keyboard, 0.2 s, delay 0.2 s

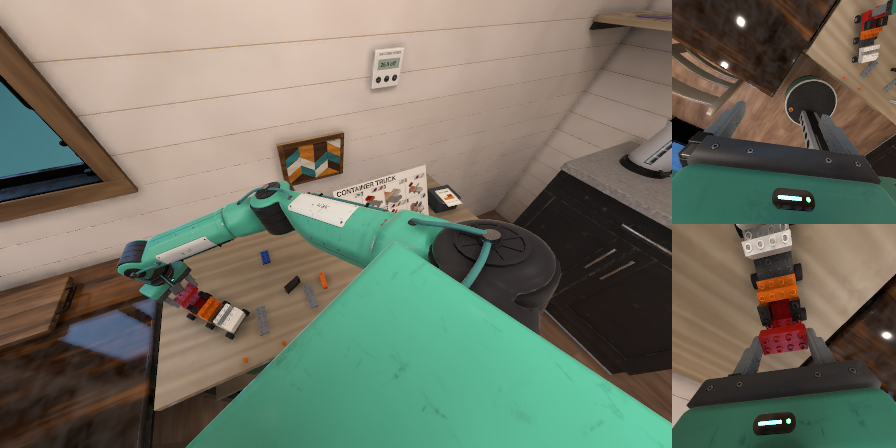R -473 676 301, 1 100 2, -37 2 -93, 63. L -499 298 -111, 0 100 0, 70 0 72, 110. Base. Head -46 49. Camera 798, 0 75 66, 100 0 0

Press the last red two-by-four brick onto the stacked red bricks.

R> x13
